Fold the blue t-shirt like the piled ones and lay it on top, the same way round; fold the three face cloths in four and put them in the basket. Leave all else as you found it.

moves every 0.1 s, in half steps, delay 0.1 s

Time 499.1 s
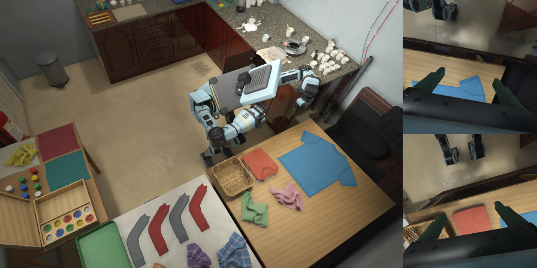C555 R590854503500600500589500545110e526812462 L679854549500600499589500545110e696828619

hold
B500501500
B501504500
B502509500
B503513500
B504517500
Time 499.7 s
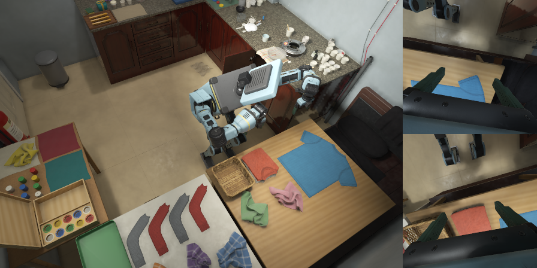C555 R592854503500600500589500545110e528812463 L680854549500600499589500545110e697828619

B504521500
B505525500
B506528499
B506531499
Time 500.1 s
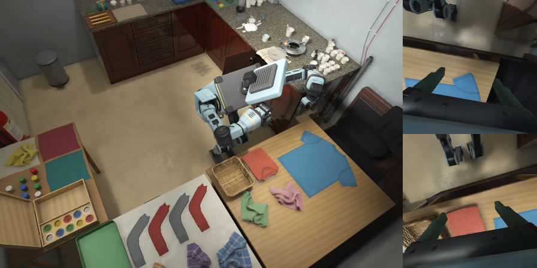C555 R601854505500600500589500545110e537812465 L689854551500600499589500545110e706828622

B507533500
B507535500
B508536500
B508537500
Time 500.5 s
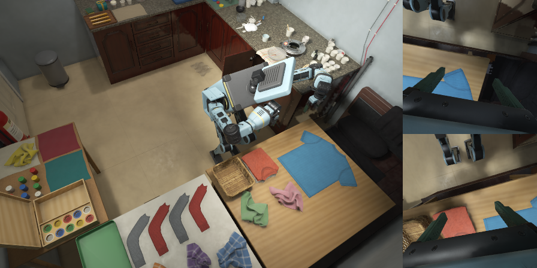C555 R615854509500600500589500545110e551812469 L703854555500600499589500545110e720828625

B508538500
B508538499
B507538499
B507536500
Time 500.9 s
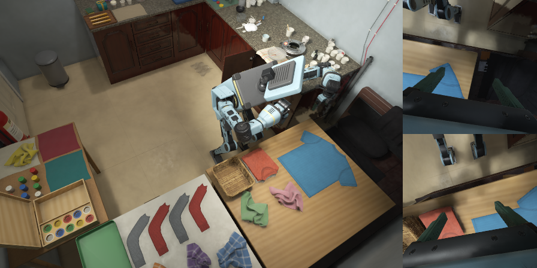C555 R631854513500600500590500545110e567812473 L720854559500600499590500545110e737828629

B507535500
B507533500
B507530499
B506527500
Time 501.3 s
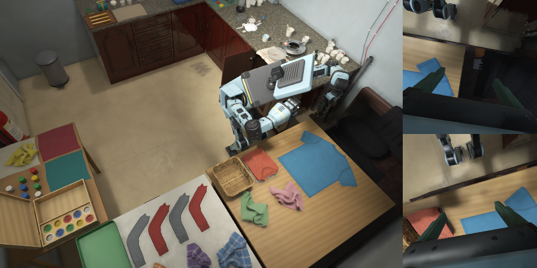C555 R646854517500600500590500545110e582812477 L735854563500600499590500544110e752828633

B505524500
B504521500
B503517500
B502512500
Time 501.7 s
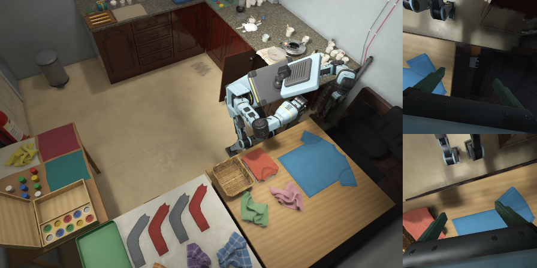C555 R657854520500600500590500544110e592812479 L745854565500600499590500544110e762828635

B502508500
hold
hold
hold
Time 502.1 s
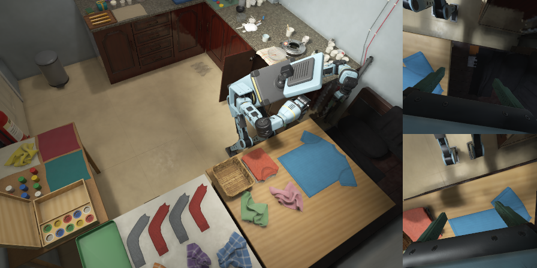C555 R661854521500600500590500544110e596812480 L749854566500600499590500544110e766828636

hold
hold
R498502488497500499500 L488504490499496498500
R490502474495500498500 L471506479497490497500
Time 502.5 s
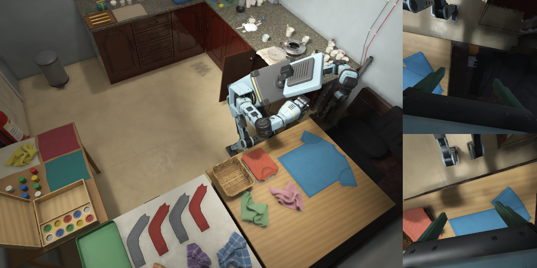C555 R660854521500600500590500544110e596812480 L749854566500600499590500544110e766828636

R484504457492498496500 L452510467496482495500e509490461
R480506446492498495500 L439512456493478494500
R480508439490498495500 L433516450493476494500
R479508435490498495500 L430514447492474495500
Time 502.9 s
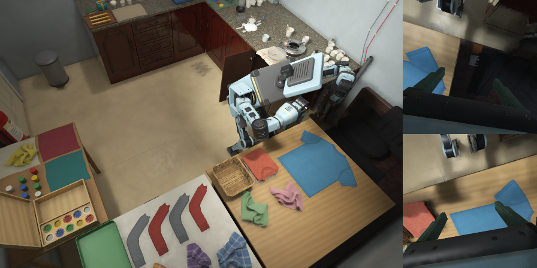C555 R658855512503600495589500545110e590813478 L740856559504600497584499555110e768825628

R479508435487498494500 L428516448492474495500
R479508435487498494500 L428516448492474495500
R479508435487498494500 L428516448492474495500e487464407
R479506435489498493500 L428516450492472495500e478460404
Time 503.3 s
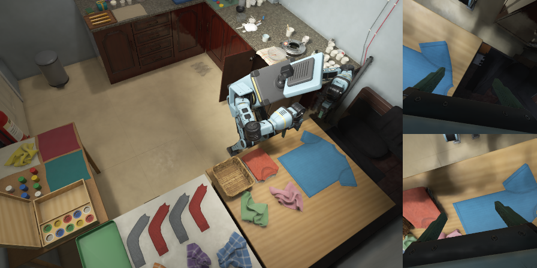C555 R653857498507599486588500547110e579816476 L724859548510599493571498570110e768819610

R479506437489498493500 L429514451493474494500e470462400
R481506441490498495500 L434514454493476494500
R485506454490498497500 L448512462494480496500
R490504467492498496500 L465508474495486498500
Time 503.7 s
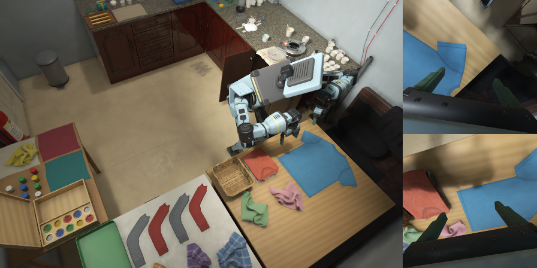C555 R649858485512597479588500548110e570819475 L709863537516598490556499583110e763811589

R495502485 L483504487
R499500496
L500500500
hold
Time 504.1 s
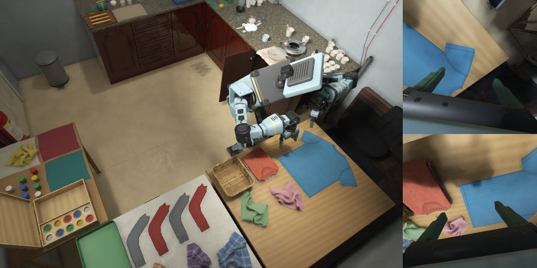C555 R647859480514596476587500549110e566820475 L704864534518598489551500586110e759809582

R500502500500500500492 L500500500500500500492
R500508500503500501500e498496501 L497508499501500502500
R499518498505500502490 L497516497501500504489
R501530496506500504500 L495526493504500505500
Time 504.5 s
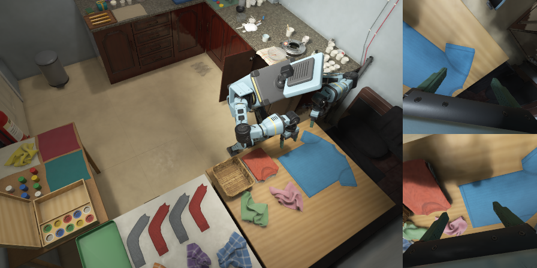C555 R647860480513596476587500549102e566820475 L704865534518598489551500586102e760810582

R502542495508500504492 L493536492504498505492
R503548497510500505500 L490542491502498506500
R502550495510500505493 L490544491503500508492
R502550495508500505500 L490544491505500507500
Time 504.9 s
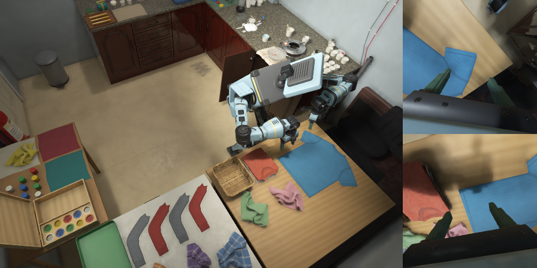C555 R648868479510598482587500549085e567824474 L703872532514599492550500587085e760814579

R502550495508500505491 L490544491505498507492e496520484
R503550497510500505500 L490544491503498508500e498520488
R502550495510500505492 L490544491503498508492e500524489
R503552497510500505500 L490544491505500507500e499528485
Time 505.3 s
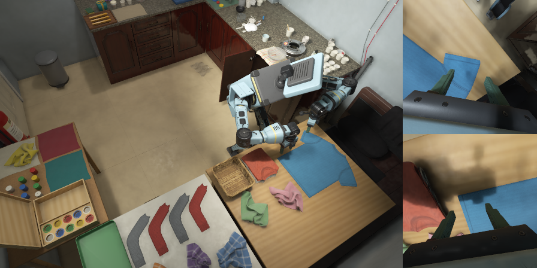C555 R648879478506599489587500549069e569830474 L701881530508600495549500587069e760819576

R502552495510500505492 L490546491505500507492e499526485
R501548496508500505500 L490544491503498508500
R501544497508498505492 L491538493503498508491
R501534497508500504500 L493528494504500505500
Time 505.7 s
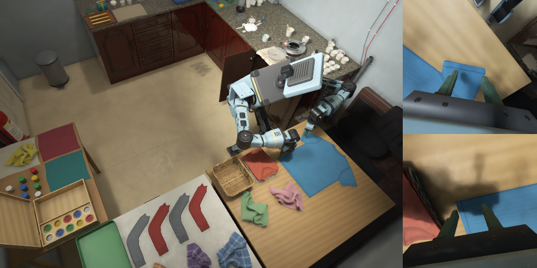C555 R648890477502600496587500549053e571836473 L698891528503600498548500587053e759825573

R502524499505500502500 L495520498501500504500
R502510499e500498500 L497510499
R500502500 L500504500
hold
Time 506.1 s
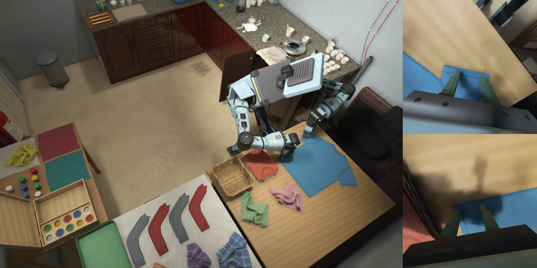C555 R649896477500600500587500550045e572838473 L697896527500600500548501588044e759828572

hold
R500502500
R500504500 L500502500
R500506500 L500504500
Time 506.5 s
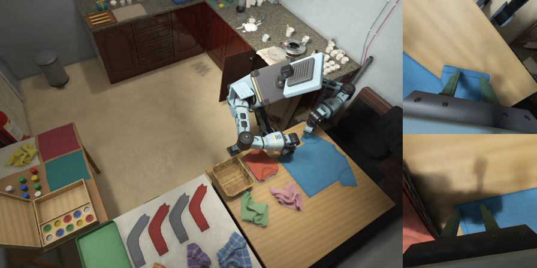C555 R649896477500600500587500550045e572838473 L697896527500600499548501588044e759828572

R500506500 L500506500
R500506500 L500506500
R500506500 L500506500
R500508500 L500506500
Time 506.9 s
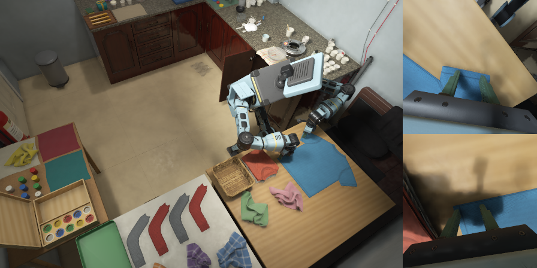C555 R649897477500600500587500550045e572839473 L697897527500600500548501588044e759828572

R500508500 L500506500
R500506500 L500504500
R500506500 L500506500
R502506499
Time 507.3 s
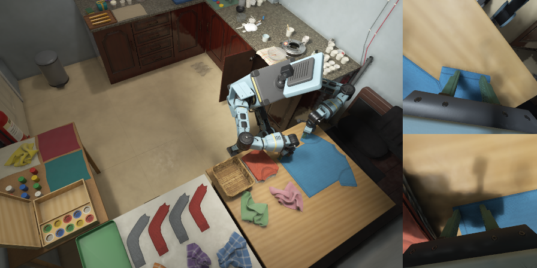C555 R649899477500600500587500550045e572840473 L697898527500600499548501588044e759829572

R502506499
R500506500
hold
hold
R500506500
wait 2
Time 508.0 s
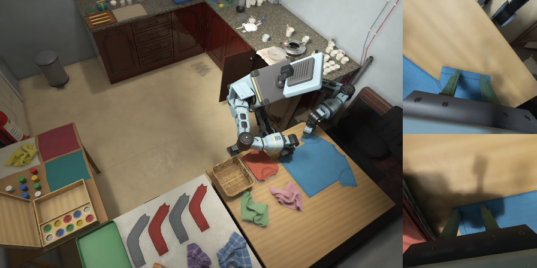C555 R649899477500600500587500550045e572840474 L697898527500600499548501588044e759829572

hold
R500506500502500499492 L500506500502500499492
hold
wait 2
R500506500500500500495 L500504500500500500496
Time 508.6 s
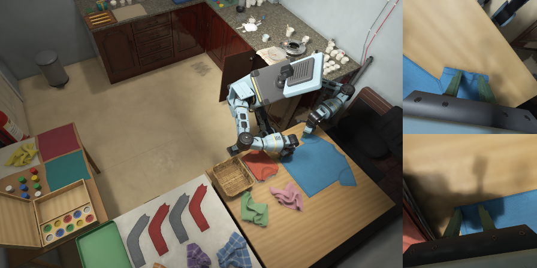C555 R649899477500600500587500550037e572840474 L697898527500600500548500588036e759829571

hold
L503506501
R500508500
R500508500502500499494 L501506502500500500493
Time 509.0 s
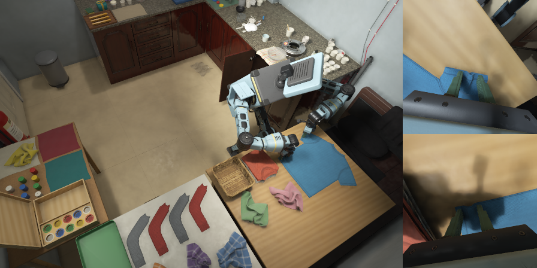C555 R649899477500600500587500550033e572840474 L697898527500600499548501588033e759829572

R500506500
hold
hold
R500506500500500500494 L500506500503500501495
hold
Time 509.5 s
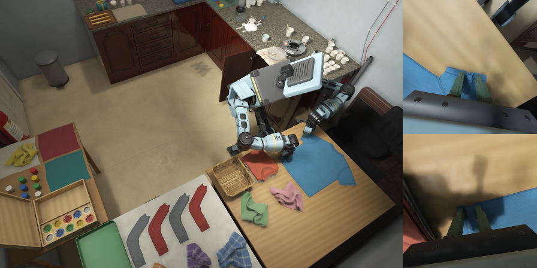C555 R649899477500600500587500550027e572840474 L697898527500600499548501588026e759829572

hold
R500508500
R500508500503500501494 L502504499500500500493
R500506500
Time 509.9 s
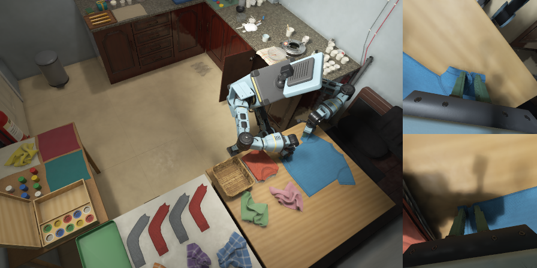C555 R649899477500600500587500550022e572840474 L697898527499600500548500588021e759829572

L501506502
R498506501500500500500 L501506502
R498506501500500500494 L501506502500500500495
R500508500
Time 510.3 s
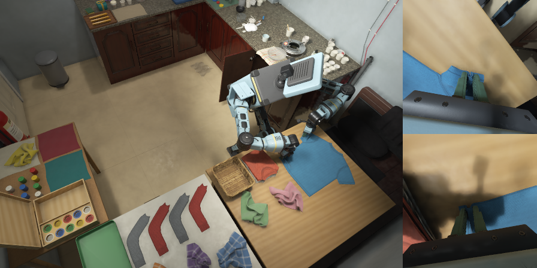C555 R649899477500600500587500550016e572840474 L697898527499600500548501588015e759829572

hold
R500506500 L500506500502500499500
R500506500500500500496 L500506500502500499497
hold
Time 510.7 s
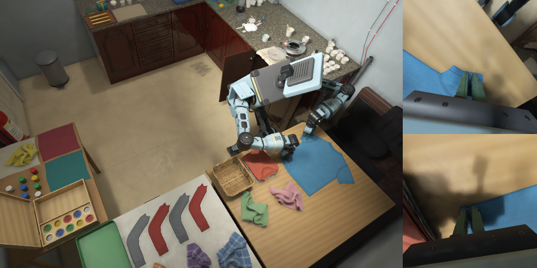C555 R649899477500600500587500550011e572840474 L697898527499600499548501588010e759829572

hold
hold
hold
hold
hold
hold
hold
hold
hold
hold
hold
hold
hold
hold
hold
hold
hold
hold
hold
hold
R498508501
hold
R500506500
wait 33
R500504500 L501504502
R501500502 L500498500
R503494503502500499500 L500492500
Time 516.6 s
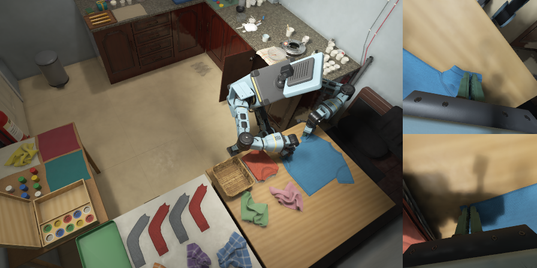C555 R649899477500600500587500550005e572840474 L697898527500600500548500588006e759829572

R504488505 L497484499
R505484507 L496478499
R505482509 L496476499
R503484509 L495476498
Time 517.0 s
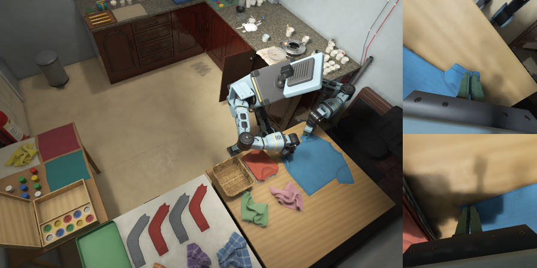C555 R650897478500600500587500550005e573840473 L697895526500600500548500588005e759828571

R500486511 L495476498503502501500
R497488514 L496478501503504503500
R497488514 L495480504503504503500
R495490517 L492480507503504503500
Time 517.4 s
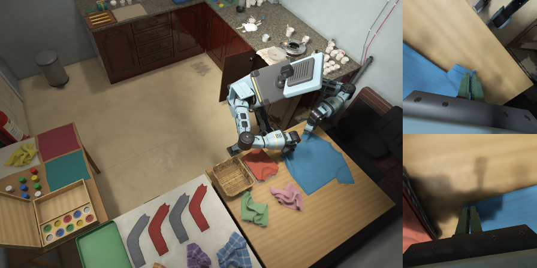C555 R650894481500600500587500550005e573838473 L696890526499600501550500587005e758826571

R492492520 L491480510504504505500
R491492522 L490480514504506505500
R490492525 L489480517501506504500
R489492528 L486480520501504504500
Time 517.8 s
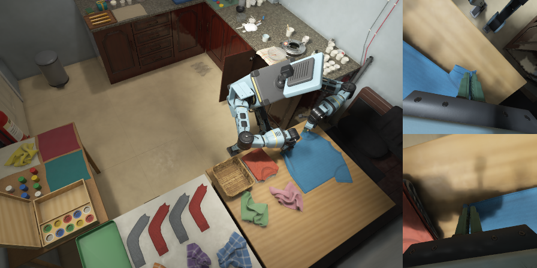C555 R648892485500600500587499550005e572837473 L694885528496600504553499585005e759824572

R488492530 L487482522504504505500
R486494533 L486482524504506505500e500486506
R485494535 L484484527504506505500
R482494538501498502500 L482486532504504505500
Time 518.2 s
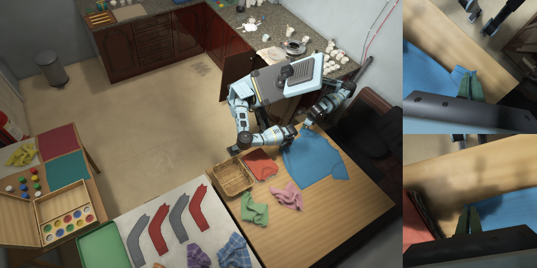C555 R646890491500600500587499550005e571837473 L691881533493600506556499583005e759822573

R480496539e494490500 L481486535503504503500
R481496541 L481486535503506503500
R480496544 L480486537504506505500
R480498544 L481490537502504506500
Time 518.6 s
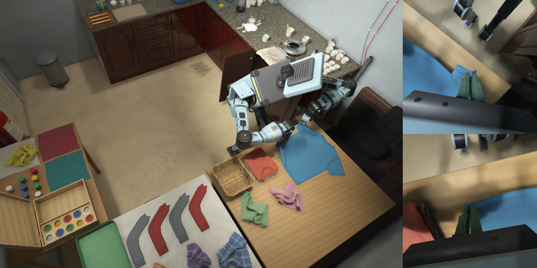C555 R642889500500600501586500550005e569835474 L687878540490599508559499581005e759820574

R479498542 L481492537501504504500
R482498538 L484494531503504503500
R486500531 L484496527503504503500
R489500523 L489498521
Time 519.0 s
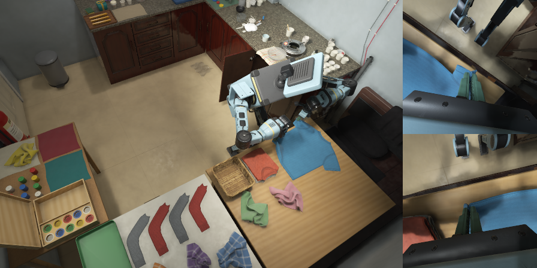C555 R637888509500600501586500550005e569835474 L683876548488599510562500579005e760820575

R492500518 L493498515501502502500
R495500510 L496498508
hold
hold
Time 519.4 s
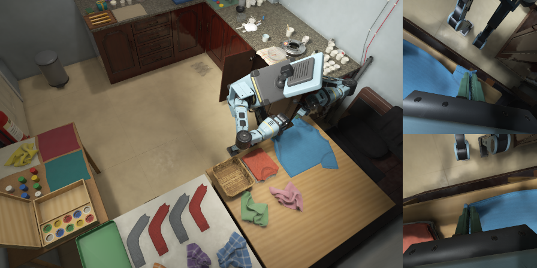C555 R635888513500600501586500550005e569836474 L681876552487598511563500578005e760820576

hold
hold
R501498497 L502498495501502502500
R502498495503502501500 L504494488503504501500
R504496492505502502500 L506492483503508501500
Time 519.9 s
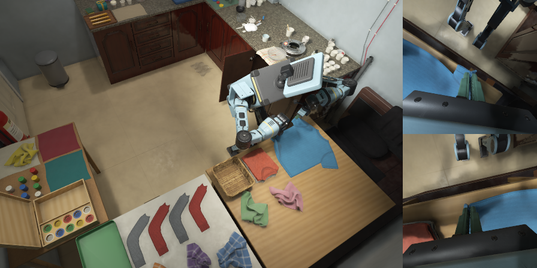C555 R635888512500600501587500550005e569836474 L681875551486598512563500577005e760820576

R503494490505502502500 L509490478503510503500
R504494488508502504500 L513488472504512505500
R505494485508502505500 L516486467504516505500
R506494483510502505500 L516488462506518504500e494498489
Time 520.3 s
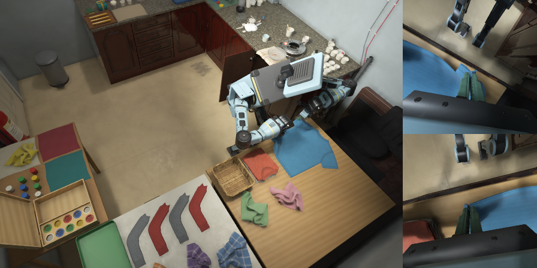C555 R636887510497600506587500549005e569836474 L684873545484598515570500572005e760821575

R506494483510502505500e504496501 L517490460506520504500
R506494483511502507500 L519492459506520504495
R508496482513502506500 L519496459507520506500
R508500482513500506500 L522502460508522505500
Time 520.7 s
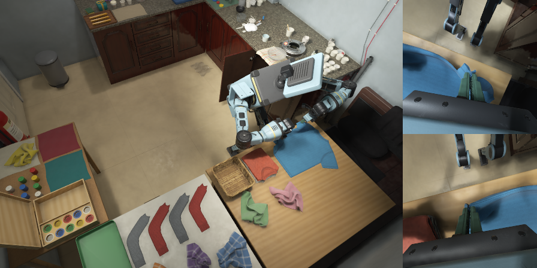C555 R638886506493599514588500547005e569835473 L688870537484596522580500561004e758821572

R510500481513500506500 L520504461508522504500
R511500483513500506500 L520504461508520504500
R509502484511502507500 L520506463508520504500
R509502484511502507500 L519508465508522505500
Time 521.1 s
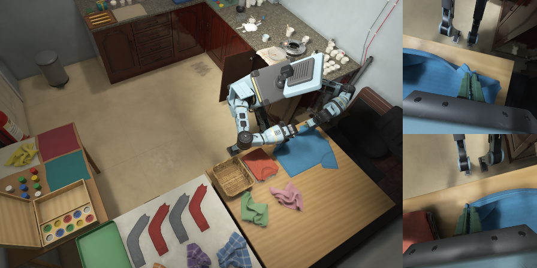C555 R640886502488596524588499547005e571837473 L692871528484594531588500548004e756824567

R509502484513500506500 L517508466508522505500
R508504482513500506500 L517512466510520503500
R507506485513500506500 L517516466509520501500
R507510485513500506500 L518524468509520501500e475498471
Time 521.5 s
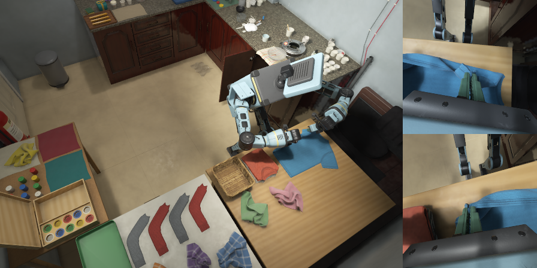C555 R642887499484593533589499546005e574839473 L696873520486591539594500533004e752827561

R508512486513500506500 L516528469509520501500e473488474
R508514486511500507500 L516530469510520503500e471488472
R506514487511500507500 L515532471510520503500e467492469
R506514487511500507500 L514530474507518502500e469490473
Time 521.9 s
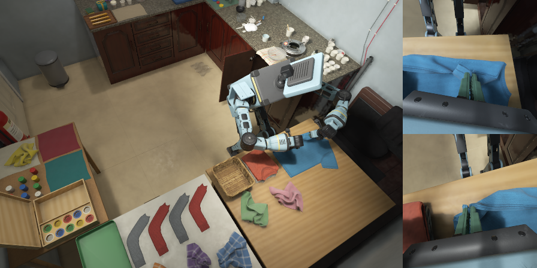C555 R644889496479589541589500546005e578841474 L700880514491587548598500519004e746826554

R507514489511500507500 L513530476506516500500e469498473
R507512491510500505500 L511530479506514500500e471510474
R505512490510500503500 L510532481506514500500e475516479
R504512492508500504500e513502502 L509530484506512500500e477518478
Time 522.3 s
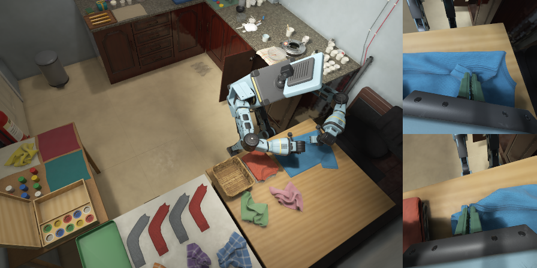C555 R645892493475584548589500546005e582844474 L703886509496585553600500507004e739826548

R504512494508500504500e515494501 L507526485504510501500e476510481
R504510494508500504500e515492501 L507524489504510501500e477502485
R502508495506500504500e511496500 L505520492504508499500e478502487
R501506497e509498501 L502516493502506499500e488504490
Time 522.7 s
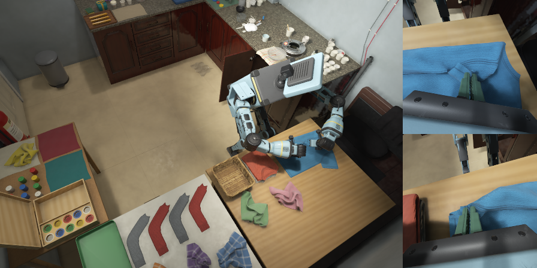C555 R646895492473580553589500546005e585844475 L704892506500582557600500500004e734829544

R501504497503500501500 L501510496
L501506497500502500500
hold
hold
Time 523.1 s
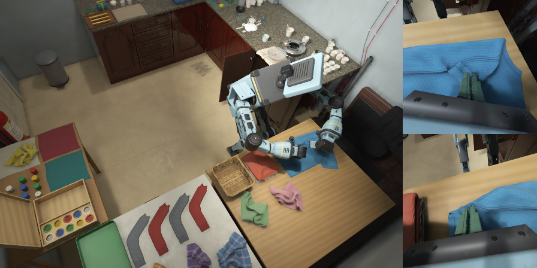C555 R646895492472579554589500546005e586844475 L704894505501582557600500498004e732830543

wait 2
R498498501 L499494504500498500500
R497494503 L498488507498496501500
R493488505497500499500 L496480512494492500500
R492484507 L494474517494488500500
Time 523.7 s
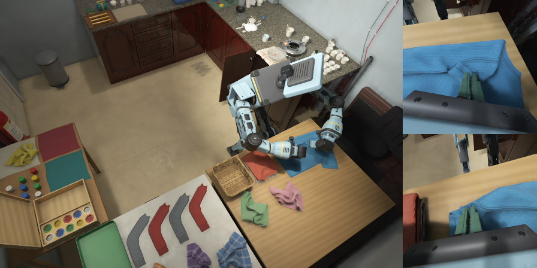C555 R645895492472579554589500546005e585843475 L704893505501582557600500499004e733829543

R491482510497498499500 L492468524494486500500
R489482510497498499500 L491468527491484499500
R489482510497500499500 L488468530491484499500
R489482510497500499500e493496498 L486468533492484501500e529468534
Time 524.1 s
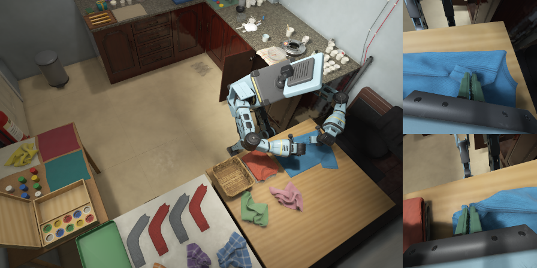C555 R643891494472581552588500547005e582841474 L703886510496586552600499509004e740824549

R489484510497500499500e487486498 L485468535491484499500
R487486511497500499500 L485468540491484499500
R488488513 L482468543491482499500
R490488514 L479470546491480499500
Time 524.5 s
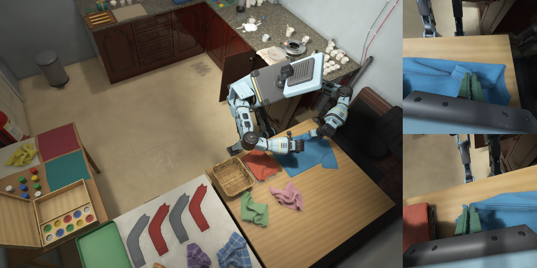C555 R641888496473582551588500547005e579839474 L699879518491589545598500521004e746817557

R488488515 L475470549490482497500
R487488516 L475470554492482496500
R488490515 L477472553493482498500e520470544
R490494514 L477478549493484498500
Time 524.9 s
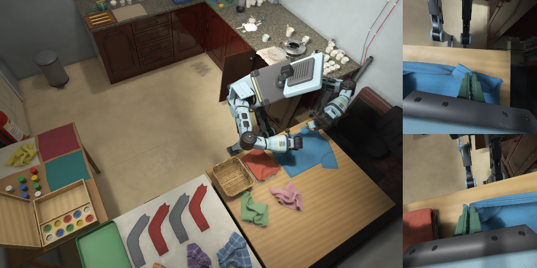C555 R638885499473582551588500547005e576838473 L694873529487592537594499535004e752812566

R493496511 L482482538495488498500
R494496507 L488488526496492499500
L494494513498496501500
hold
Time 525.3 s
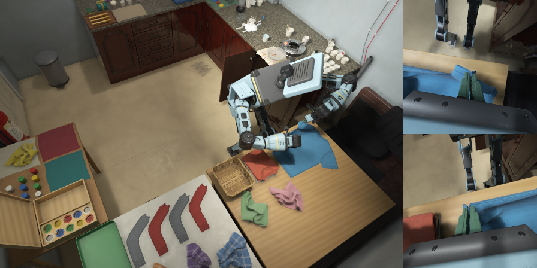C555 R637884502473582551588500547005e575837473 L690869538485594531590500543004e754807573

hold
L500500500
hold
L500500500500498500500
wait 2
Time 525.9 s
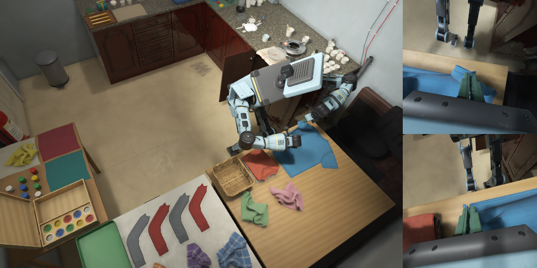C555 R637884502473582551588500547005e574837473 L690869538485594531590500544004e755807573

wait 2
R497502503 L495502504499496498500
R496502506 L491504510497492499500
R495504508 L486506514495488498500
R493504509 L483506517494484496500
